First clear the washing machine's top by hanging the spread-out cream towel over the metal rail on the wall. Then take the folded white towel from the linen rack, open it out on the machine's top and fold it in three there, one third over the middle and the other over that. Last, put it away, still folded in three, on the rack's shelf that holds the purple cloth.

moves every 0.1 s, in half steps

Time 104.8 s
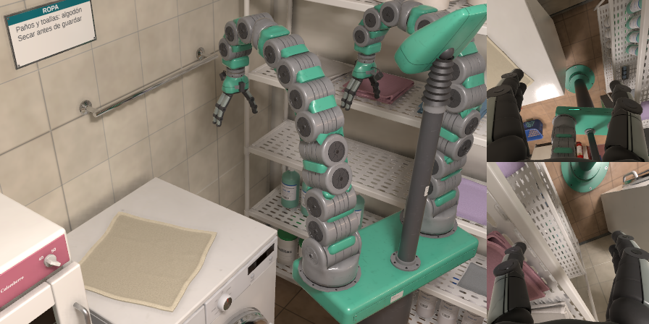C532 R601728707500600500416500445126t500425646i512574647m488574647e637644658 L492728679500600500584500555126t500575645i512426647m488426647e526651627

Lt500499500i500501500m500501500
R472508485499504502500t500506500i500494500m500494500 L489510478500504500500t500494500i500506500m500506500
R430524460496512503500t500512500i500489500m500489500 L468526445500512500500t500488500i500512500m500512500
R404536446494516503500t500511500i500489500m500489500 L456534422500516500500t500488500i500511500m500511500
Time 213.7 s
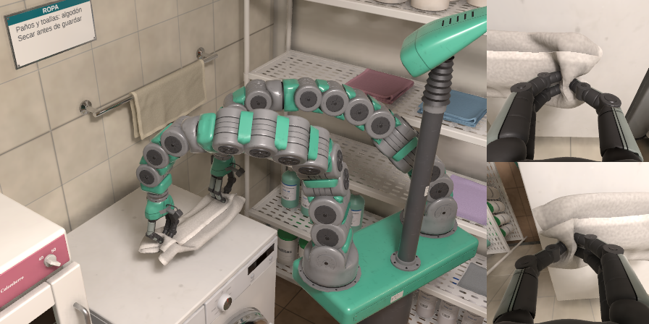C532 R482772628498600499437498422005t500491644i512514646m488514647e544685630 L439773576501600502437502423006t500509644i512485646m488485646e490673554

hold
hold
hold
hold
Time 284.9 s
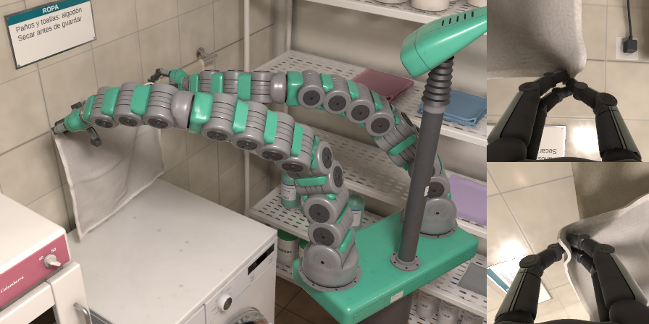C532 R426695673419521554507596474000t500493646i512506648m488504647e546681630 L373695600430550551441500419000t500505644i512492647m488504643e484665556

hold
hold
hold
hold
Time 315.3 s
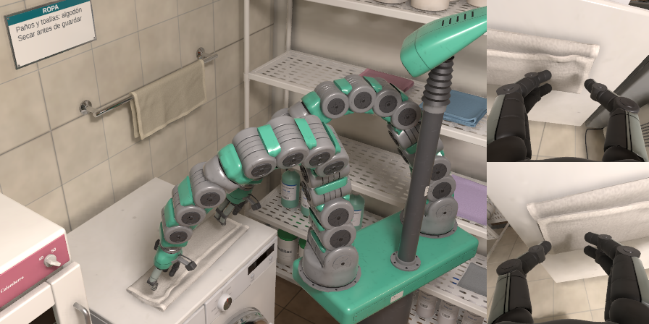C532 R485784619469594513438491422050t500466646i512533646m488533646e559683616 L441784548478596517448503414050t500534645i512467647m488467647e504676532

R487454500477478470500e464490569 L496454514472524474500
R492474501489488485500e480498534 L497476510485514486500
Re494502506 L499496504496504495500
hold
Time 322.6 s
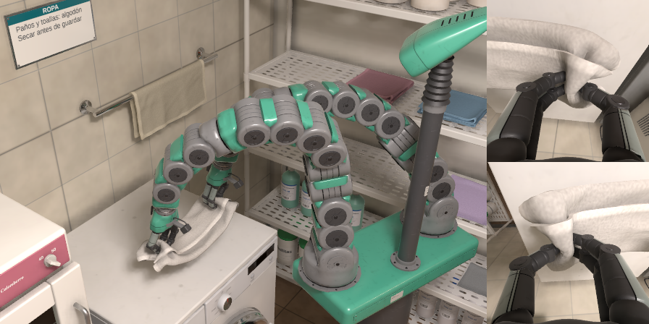C532 R474770615480598508445496416008t500484645i512509646m488507647e548682618 L440770563485598515445504416009t500519644i512492646m488494647e502665550

E397525
E376530
E369531
E378529
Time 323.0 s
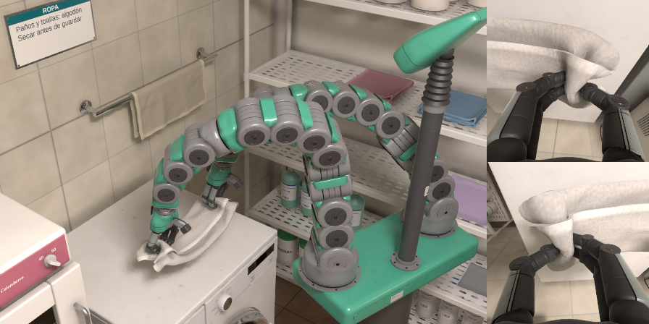C532 R474770615480598508445496416008t500484645i512509646m488507647e548682618 L440770563485598515445504416009t500519644i512492646m488494647e502665550

E403523
E439515
hold
hold
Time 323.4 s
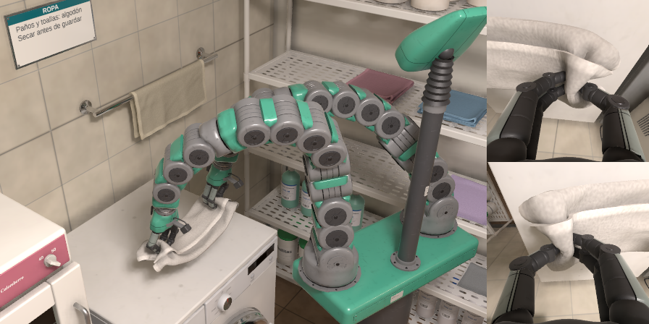C532 R474770615480598508445496416008t500484645i512509646m488507647e548682618 L440770563485598515445504416009t500519644i512492646m488494647e502665550

hold
hold
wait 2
R508498512501504498500 L502500518497504501500
R520498527503510497500 L505498538497508501500
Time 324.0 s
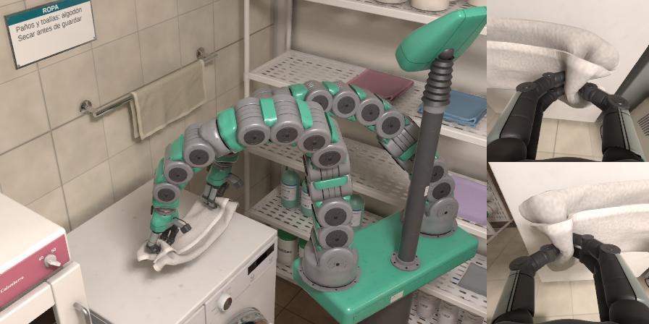C532 R475770616481598508444496417008t500484645i512509646m488507647e548682618 L440770565485598515444504417009t500519644i512492646m488494647e503665551

R532498545506516496500 L508498563495514502500
R541498554506520496500 L510498579495518502500i500517492
R544498558506522496500 L511498588495520502500
R544498558508524495500 L510498590495520502500t500479491
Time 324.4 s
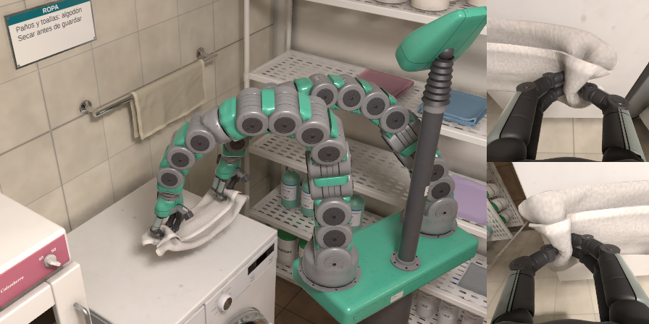C532 R483769627485598515434501425008t500483645i512509645m488507647e553679622 L442769580485598512435500424008t500519644i512492646m488495647e503664562

R543494555508524495500 L510498590493520502500
R543496555508522497500 L512498590495520502500
R543498555508522497500 L512498590495522502500e503496570
R541498554510524497500 L513496589495522502500e504496572
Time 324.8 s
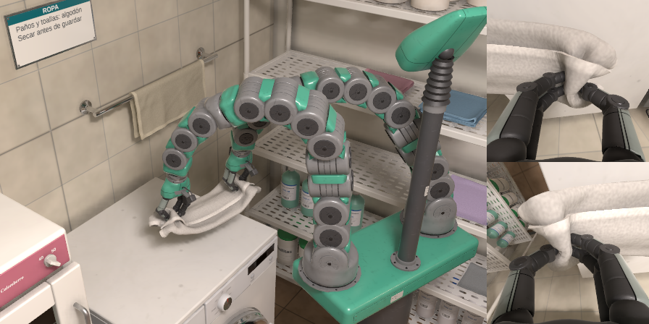C532 R493769639490597522422506437007t500483645i512508645m488507647e558675626 L445769600485598510424495435008t500519644i512492646m488495647e504662577

R539496556510524497500 L514496591496520500500i500517492
R537496553510522497500 L516498592496520500500
R540498552510522497500e514492518 L516498592495522502500
R540498552510524497500 L516498592495522502500m500519490
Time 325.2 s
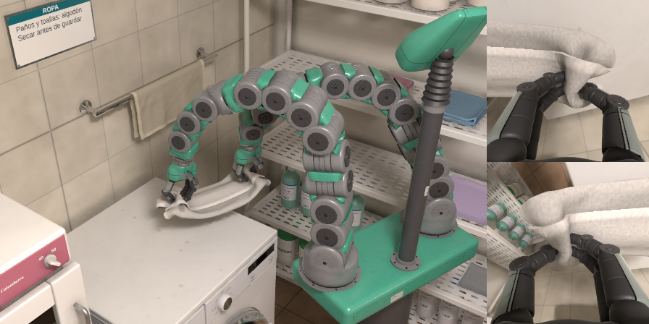C532 R501768651495595530413511452007t500483645i512508645m488507647e561673629 L448768620486599508415492448007t500518644i512492646m488495647e505662593

R538498551509524499500 L518498593496522500500
R536500552511522500500 L518498593496520500500
R536502550508522501500 L518500593496520499500
R537506549508522501500 L521504590499522497500m500519490
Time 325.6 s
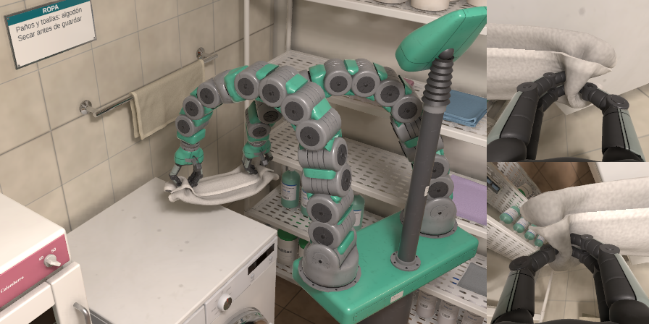C532 R510768662500593537406513468007t500483645i512508645m488507647e564672632 L452768640487599506408490461007t500518644i512493646m488495646e506664608

R538510547508520501500 L524510588501522496500
R537512544506520502500 L525512585503522497500
R537514544505520504500 L526516583508522497500
R539518543505518504500 L527520581509520493500t500479491
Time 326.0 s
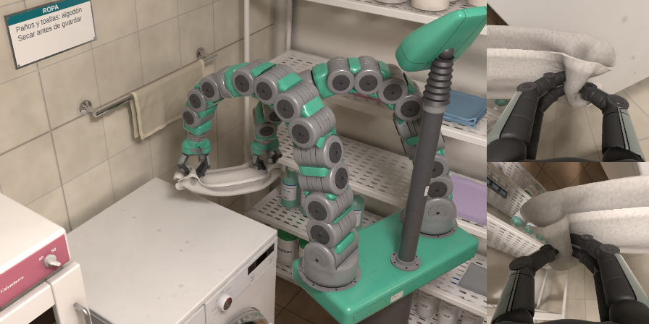C532 R518771672504591540402512482007t500483645i512508645m488507647e567672635 L457771658491599509403493476007t500518644i512493646m488495647e504667618

R540522541503518503500 L529522580509520493500e484520535
R538524540503518503500 L532524579511522494500e487522534
R536524540503518503500 L532524579513522494500m500520490e484524530
R538524540503518503500 L531524581513520494500e482526530
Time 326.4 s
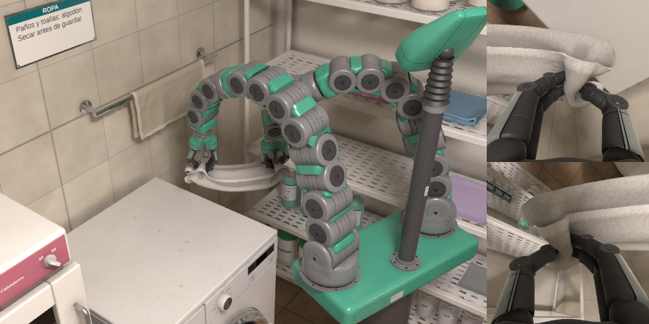C532 R526775681506591542401509495007t500483645i512508645m488507647e570674638 L464776676498599517400500491006t500517644i512492646m488495647e501671625

R536524540503518503500 L531524581513520494500i500518491e483526532
R534524539503518503500 L534524579513522494500m500520489
R534524541504518506500 L534524579513522494500
R534524541505518504500 L535524580514520497500
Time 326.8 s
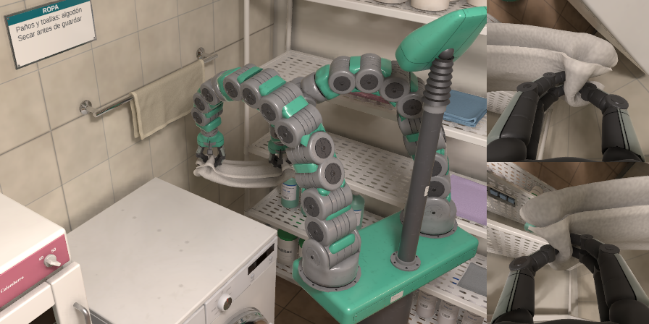C532 R534781690509590543401506508007t500483645i512508645m488507647e571676642 L471781694506597525400504506006t500517644i512492646m488495647e498677634

R534524539503518503500 L538524579514520497500
R532524540502516505500 L539526577512520496500
R530522539504516506500 L538526579514520497500
R530522539505518504500 L537524581514520497500
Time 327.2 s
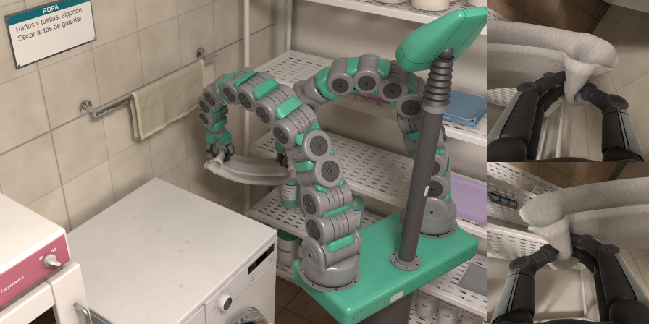C532 R541786699511589544402502521007t500483645i512508645m488507647e571679646 L480786711512594532402506521006t500517644i512492646m488495647e496685643

R532522540505518504500 L538522579514520497500
R534522541503516503500 L542522574514518497500
R539520539502516501500 L547520572512518496500
R544518536503516499500 L552514570510518495500
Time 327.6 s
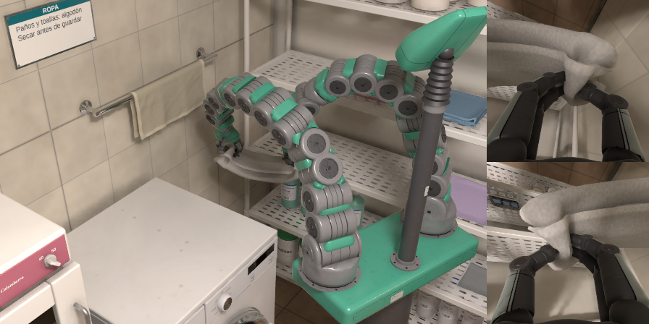C532 R548791708515588544405500533007t500483645i512508645m488507647e571682651 L489791728520590538406506535006t500517644i512492646m488495647e497693653

R546514535503516497500 L556512565508518495500
R549510534502518494500 L563514559505516491500
R554508532503518493500 L568510556504516491500
R561506532502516490500 L572504553504518489500
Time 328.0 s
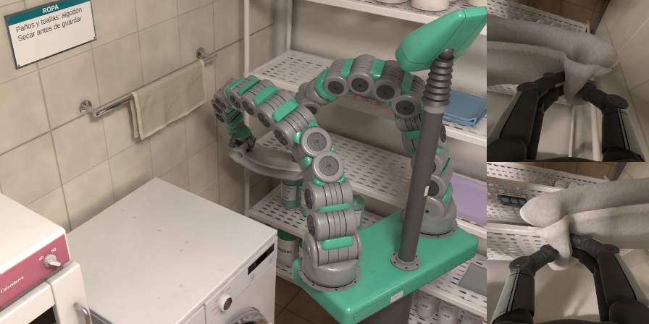C532 R559793715524587544410502544007t500483645i512507645m488507647e571684656 L503793741530587539412510546006t500517644i512492646m488495647e501700664

R563504531502516490500 L574504552504518489500
R564504529502516488500 L575504550502516488500
R564504529502516488500 L575504550502516488500t500480491
R562504533502516490500 L573504550504516489500
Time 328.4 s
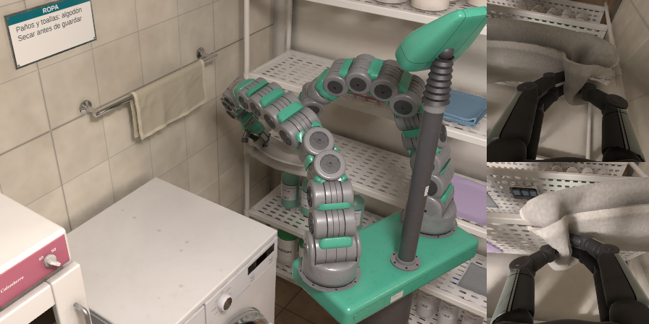C532 R573794722535584542416509554007t500483645i512507645m488507647e572686661 L519794752542584536419516557006t500517644i512492646m488495647e508706674

R559508536503514493500 L572508552504514491500
R557510537504510495500 L568512552505510493500
R554514538505508498500e513512533 L561514554504508495500
R551518541504506500500 L556520554503508497500
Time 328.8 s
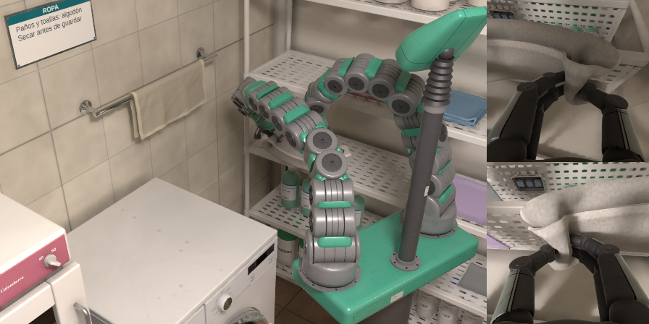C532 R586796730541582541421510560007t500483645i512507645m488507647e574688669 L534796764549581534425519563006t500517644i512492646m488495647e517714685

R549522545504504501500 L554522555504506500500
R543524549505500504500 L546522559506502502500
R539526549506498507500 L545530556504500501500
R537526549506498507500 L541526554506500502500
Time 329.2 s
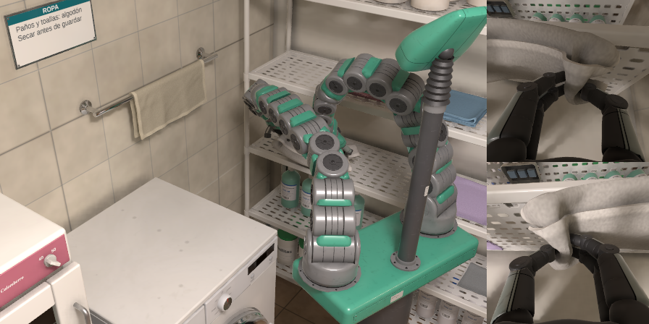C532 R596802740540581543421506561007t500483645i512507645m488507647e577692676 L545801776549580534427517566006t500517644i512492646m488495647e526724695

R536526546506496507500 L539530549505500504500
R533528543505496508500 L534530545
R531530538505496508500 L528528543
R528530534507494509500 L527534536502500501500
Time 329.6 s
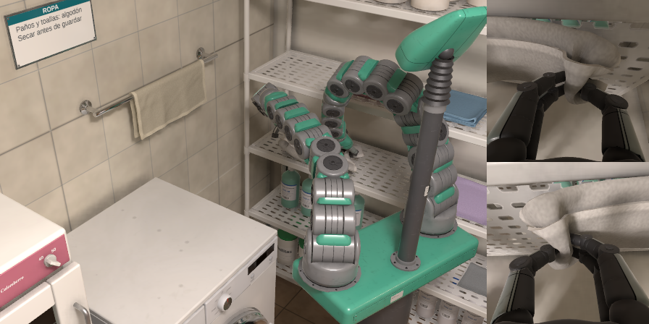C532 R603808749534582546419500559007t500483645i512507645m488507647e580698683 L552808786548580535426515566006t500517644i512492646m488495647e533735702

R524530531508494507500 L524530531
R521530528506494507500 L521534528
R518532526505494508500 L517532528
R519530522503494508500 L516528525
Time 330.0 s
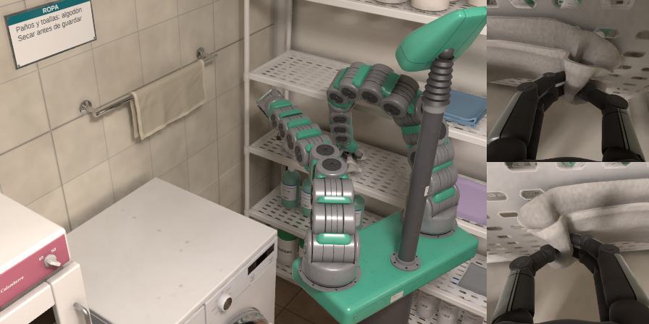C532 R607815756527581552417493555007t500484645i512507645m488507647e580706686 L557815793547580536426514566006t500517644i512492646m488495647e536746707

R514520514 L511520515
hold
R500500500501500503500
hold
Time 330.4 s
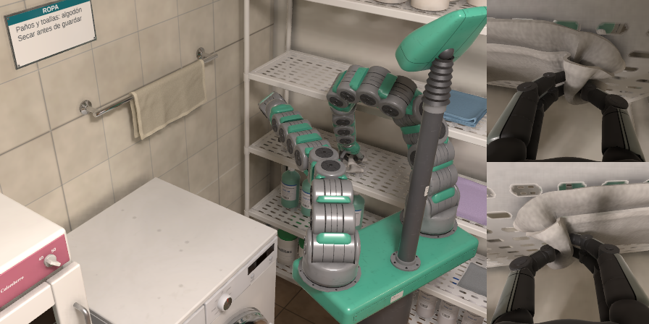C532 R609817758525581552416491553007t500484645i512508645m488507647e580709687 L558817795547580536426514566006t500517644i512492646m488495647e537750708

hold
L500502500
R503506499 L499508504
R507514498 L497514507
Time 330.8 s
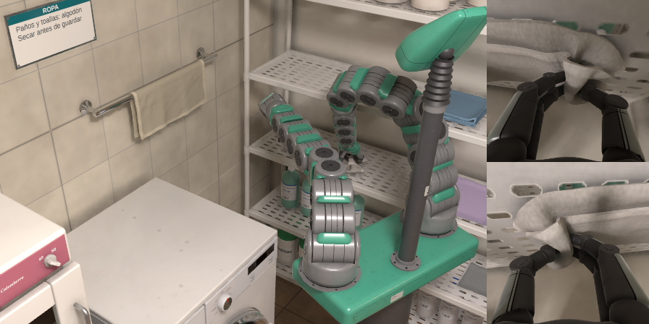C532 R609818758525581553416491553007t500484645i512508645m488507647e580709687 L558818795547580536426514566006t500517644i512492646m488495647e537751708

R510516497 L495516507
R507514498 L495514507
R504508500 L496510505
hold
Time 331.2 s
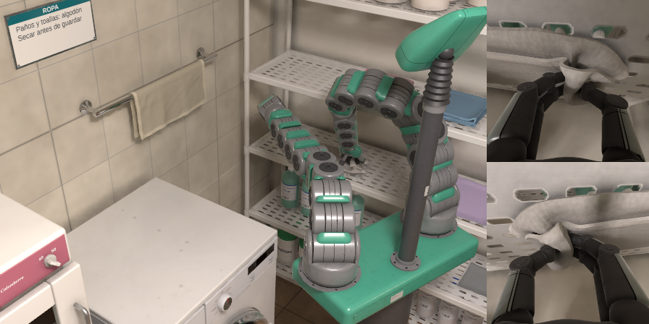C532 R611821757525581553416491553007t500484645i512508645m488507647e579712687 L558820796547580536426514566006t500516644i512492646m488495647e536757709

hold
L498504499502500501500
hold
hold
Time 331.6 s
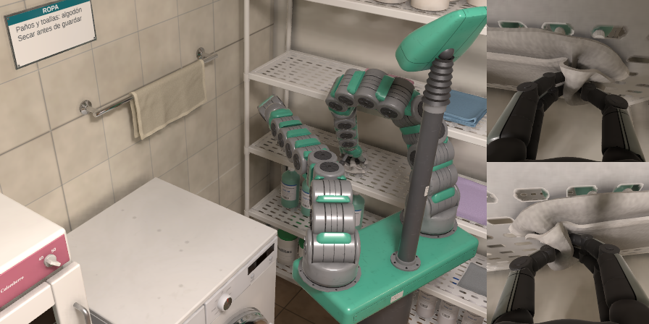C532 R611821757524581553416491553007t500484645i512508645m488507647e579712687 L558820796547580537426514566006t500516644i512492646m488495647e536756709

R500504500 L497506501
R500506500 L497508501
R500506500
hold
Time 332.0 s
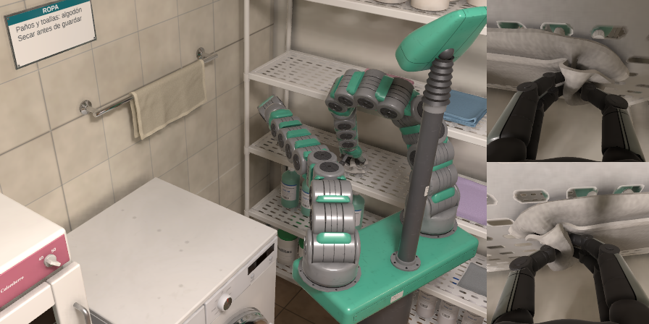C532 R611821757524581553416491553007t500484645i512508645m488507647e579713687 L558821796547580537426513566006t500516644i512492646m488495647e536756709

hold
R500506500
R500508500
hold
hold
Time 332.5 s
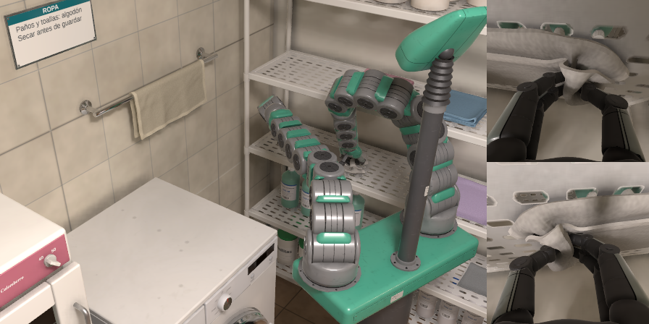C532 R611821757524581553416490553007t500484645i512508645m488507647e579713687 L558821796547580537426513566006t500516644i512492646m488495647e536756709

R503504499t500518491i500489495m500484492 L495504502t500484493i500514493m500516491
R505502498t500500498i500507500m500505499 L492502503503500499500t500501499i500495499m500495498
R508502497t500479501i500523502m500524501 L492504503t500521502i500478501m500474500
R506504496501500498500t500472501i500529502m500530500 L492504503503500499500t500528502i500473501m500470500
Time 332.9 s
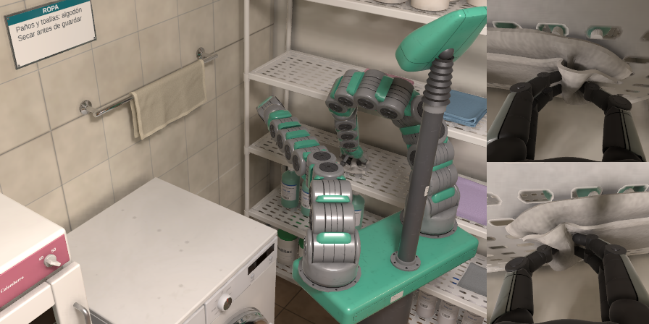C532 R612821757524581553416490554029t500474645i512519646m488520648e579713687 L557821797548579538426513566029t500526645i512480647m488481647e535757709

R505502498t500471500i500531501m500529499 L492502503t500528501i500470500m500472500
R505502498t500478499i500530499m500519499 L492502503503500499500t500522500i500472498m500480499
R506502496t500485499i500524498 L494504504t500515499i500478497m500489499
R506502496t500490499i500518498m500504500 L495504502503498499500t500510499i500484497m500495499
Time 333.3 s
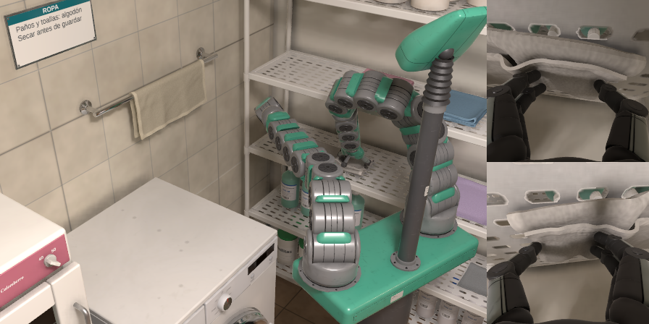C532 R613821756525581553416491553081t500449645i512550646m488543647e579714685 L555821798548578539426512566080t500551645i512449645m488457647e534759709

R506502496t500497500i500505500m500499500 L495504502t500504500i500495500m500501500
R506502496t500510501i500490501m500494500 L495504502501500498500t500492501i500510502m500507500
R506500496t500520500i500480501m500488499 L494504504501500498500t500482500i500519502m500512499
R508500497t500527498i500475499m500483498 L494504504503500499500t500474498i500524500m500517498
